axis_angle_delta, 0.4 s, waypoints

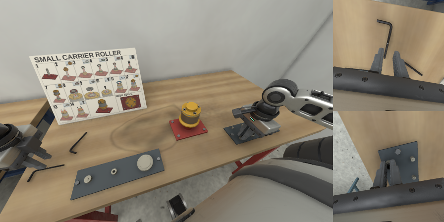R 200 -429 33, 0 0 -100, 98 -19 0, 9. L 425 259 48, 0 0 -100, 97 -26 0, 22. Base. Camera 113 -37 420, 64 -32 -70, -45 -89 0

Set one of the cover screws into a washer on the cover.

right position: 1.7 3.0 4.6; rotation: 0.00 -0.01 1.00 20.1; gripper: 0.0
left position: 0.0 0.0 0.0
base: 0.0 0.0 0.0
